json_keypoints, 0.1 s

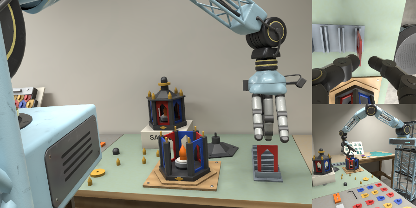R 650 -451 147, -12 2 -99, -98 15 12, 13, tips 0 -19 176, 30 118 163, 0 17 178, -30 124 157. Camera -205 -253 423, 97 13 -20, 12 -99 -8
{"arm": {"points": [664.8, -453.0, 266.4, 666.5, -453.2, 145.3, 634.0, -448.2, 149.3], "thumb": [0.0, -19.2, 175.9], "index": [30.3, 117.6, 163.1], "middle": [0.0, 17.2, 178.4], "ring": [-30.3, 124.5, 156.8]}}

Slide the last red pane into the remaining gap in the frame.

{"arm": {"points": [665.7, -454.1, 259.0, 667.3, -454.2, 137.9, 635.4, -449.3, 141.8], "thumb": [0.0, -19.1, 176.0], "index": [30.3, 124.5, 156.4], "middle": [0.0, 17.1, 178.4], "ring": [-30.3, 124.2, 157.0]}}
